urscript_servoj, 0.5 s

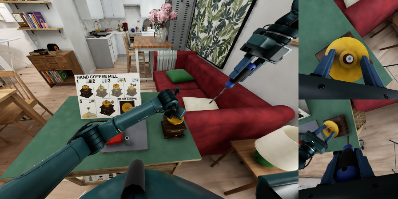R joints 109 72 -78 94 -67 109 -146, 412 -370 1237, 6 29 -96, -6 -96 -29, 33. L joints 56 -7 -67 83 -143 80 27, 460 -191 994, 35 -41 -84, -76 -65 1, 52. Torso joints 470. Base. Head -6 40. Camera 114 -9 1408, 76 -8 -64, -11 -99 0
servoj([1.9028, 1.2640, -1.3647, 1.6391, -1.1658, 1.8949, -2.5476]) # right
rq_move(179) # right
servoj([0.9837, -0.1306, -1.1673, 1.4541, -2.4984, 1.3950, 0.4674]) # left
rq_move(134) # left
set_torso([0.470])
set_base([0.000, 0.000, 0.0000])
set_head([-0.1070, 0.6996])

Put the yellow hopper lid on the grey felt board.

rq_move(255) # right
servoj([0.9797, -0.1251, -1.1659, 1.4632, -2.4993, 1.3917, 0.4708]) # left
rq_move(255) # left
set_base([0.000, 0.000, -0.0001])
set_head([-0.1100, 0.6988])
